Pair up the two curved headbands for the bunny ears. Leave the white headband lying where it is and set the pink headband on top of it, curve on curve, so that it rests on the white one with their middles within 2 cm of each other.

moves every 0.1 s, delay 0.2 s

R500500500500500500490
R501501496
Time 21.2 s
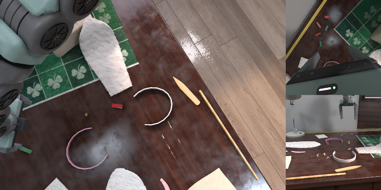C578 R414682267484599507517496598110e461581295

R502501490500499502479
R504502479500498505500
R506503468499496509469
R512506462499495512500
R519508463500494515475
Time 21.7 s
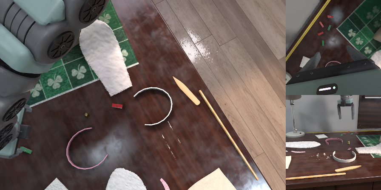C578 R415683261479598507515497599097e463582291

R524509466499493517500
R527509473499493518483
R530510481499493518500
R533511484499493517489
R534511489500493517500e550519487
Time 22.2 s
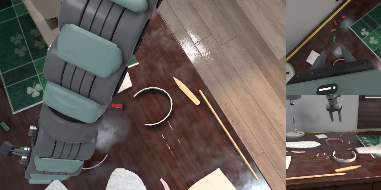C578 R425687245455589502505500600059e481582276

R535512490499494517488e553518477
R537515492499494517500e552524477
R539519492500494517500e547534486
R534524491500495514500e531543496
R525531491499496510500e514549504
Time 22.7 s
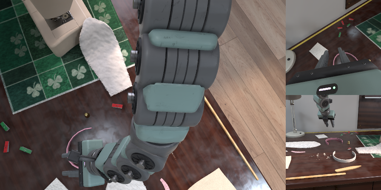C578 R445695239429570492490501600037e507592267

R510528495499498506500
R501521498
R495511501
hold
hold
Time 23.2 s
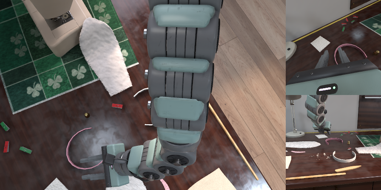C578 R453707235421560488485500599037e514612267

R500500500
hold
R500501500
R500503498
R501507496
R500515496
R499521498e496530512
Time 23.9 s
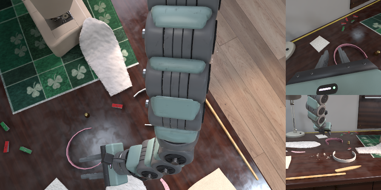C578 R452708235421560488485500599037e514614268

R498520499500500501500
R498517501
R498510498
R498508502
R500504501
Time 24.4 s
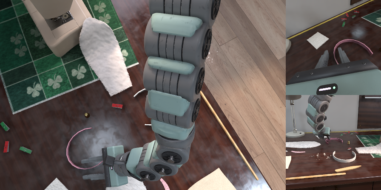C578 R452716234420560489486500599037e513626271

hold
hold
R499500500500500500463
hold
hold
hold
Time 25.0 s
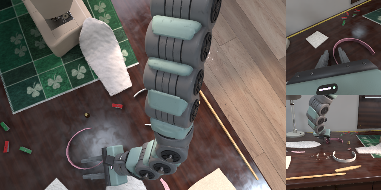C578 R451719234420559488485500599037e513628271

hold
hold
hold
hold
hold
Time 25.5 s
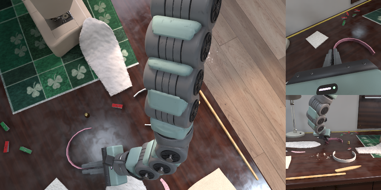C578 R451719234420559488485500599002e513628271

R501496500
R501491499
R500485499
R500482500
R499483501
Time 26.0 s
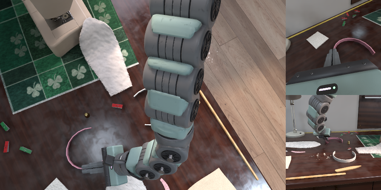C578 R451717234420559488485500599002e513626271

R498488499
R500495500
hold
hold
R501499501500501500500
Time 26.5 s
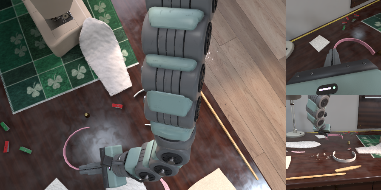C578 R451711234420559488485500599002e512618270

R504497505500504499500
R506494512500510498500
R510491520501518496500
R515490525501524495500e508487486
R518491525500527494500e507486481
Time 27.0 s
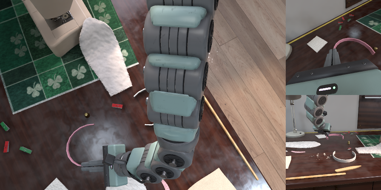C578 R453709238421561496495500600002e514616269

R517493525499528494500e502489483
R516495524499528494500
R518497523498528495500
R516497522498529496500
R515498521498529496500
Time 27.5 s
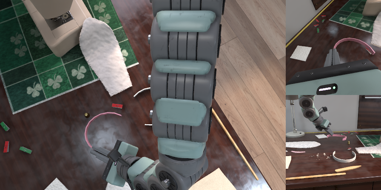C578 R462705251435570530542500591002e515610263

R515499521498528496500
R515498520498528498500
R515499520498529498500
R516500519498529499500e494512499
R515500520499529499500e487505498
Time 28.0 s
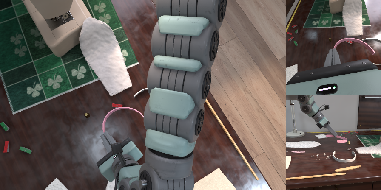C578 R470704260459575552578500562002e513615264

R515499518500528499500e482499498
R515499517500528499500e480499501
R515499516500529500500e478498504
R516499516500529500500e477500508
R515499515501528500500e476498510
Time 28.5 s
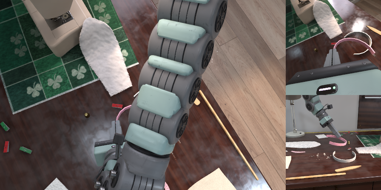C578 R478703269490577563599500516002e506618264

R515500516502529499500e473498513
R516499515502529499500e470497516
R515499515502529498500e468497521
R515499514503528498500e467492521
R514498514503528498500e462485522
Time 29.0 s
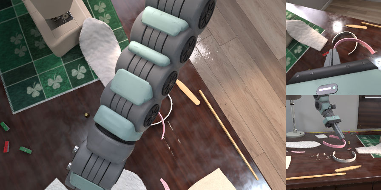C578 R487703278526575560592500460002e493617270

R516499514503528497500e462482523
R516499515503529496500e465489530
R516499514503529496500e469494535
R516500515503529495500
R515501515502528495500
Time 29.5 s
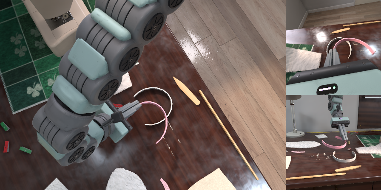C578 R495703284554571546565500424001e476611282

R516502516502528495500
R517503517502528494500
R518506519501528494500
R519510522500526495500e486509552
R517515521500517496500e496515544
